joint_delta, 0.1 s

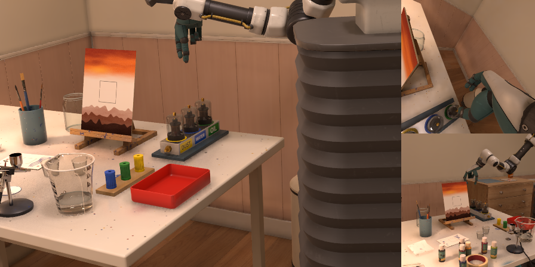R joints 14 33 93 -3 -96 72, 434 -522 974, 1 1 -100, 22 -98 0, 49, tips 15 15 124, 24 79 125, 6 79 125, -10 40 66, -21 39 59. Torso joints 446. Base. Camera 205 1306 1338, 10 -95 -31, -99 -9 -6

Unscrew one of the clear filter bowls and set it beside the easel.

R515472457456471565501t500500500i500500500m500500500r500500499l500499499 B500500500
